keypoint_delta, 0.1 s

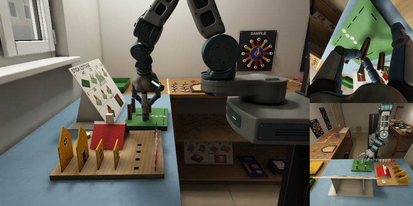R -39 275 930, 2 90 44, -100 -1 7, 10, tips 0 -14 156, 97 0 156, 0 15 157, -97 0 156. Base. Camera 382, 0 29 96, 100 1 0

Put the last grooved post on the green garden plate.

R500506500490500501509500499t500517491i501500499m500472482r500500500 B500500500
